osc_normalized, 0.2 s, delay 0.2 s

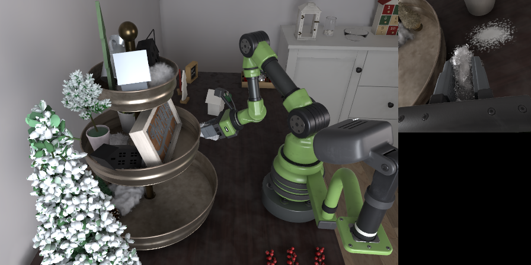R 263 -181 874, 85 -17 -50, -22 -98 -4, 22. Camera 204 700 1468, 8 -82 -57, -100 -9 -1

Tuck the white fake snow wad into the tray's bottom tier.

[0.098, 0.151, 0.072, -0.022, -0.026, 0.160, 0.64]
